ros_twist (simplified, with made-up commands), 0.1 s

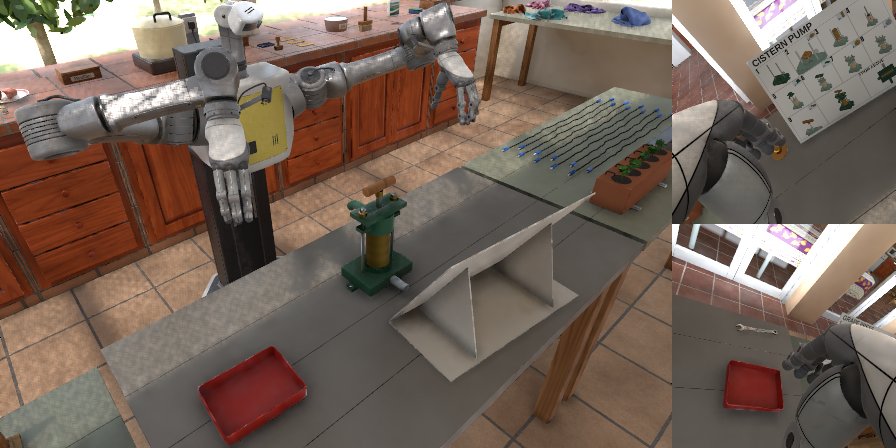R 600 -295 322, 0 0 -100, 87 -49 0, 104, tips 9 -10 133, 25 112 135, 7 113 135, -11 113 131. L 566 345 316, -4 -7 -100, -99 9 4, 104, tips 9 10 133, 25 -112 135, 6 -113 135, -11 -113 131. Base. Camera 1288 -611 765, -65 51 -57, 63 78 -3

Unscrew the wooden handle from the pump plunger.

right_twist: {linear: {x: 0.000, y: 0.000, z: 0.000}, angular: {x: 0.00, y: 0.00, z: 0.00}}
right_gripper: {position: 0.104}
right_thumb: {thumb_x: 0.000, thumb_y: 0.000, thumb_z: 0.000}
right_index: {index_x: 0.000, index_y: 0.000, index_z: 0.000}
right_middle: {middle_x: 0.000, middle_y: 0.000, middle_z: 0.000}
right_ring: {ring_x: 0.000, ring_y: 0.000, ring_z: 0.000}
left_twist: {linear: {x: 0.039, y: -0.068, z: 0.005}, angular: {x: 0.08, y: -0.02, z: 0.07}}
left_gripper: {position: 0.104}
left_thumb: {thumb_x: 0.000, thumb_y: 0.000, thumb_z: 0.000}
left_index: {index_x: 0.000, index_y: 0.000, index_z: 0.000}
left_middle: {middle_x: 0.000, middle_y: 0.000, middle_z: 0.000}
left_ring: {ring_x: 0.000, ring_y: 0.000, ring_z: 0.000}
cmd_vel: {linear: {x: 0.000, y: 0.000}, angular: {z: 0.00}}
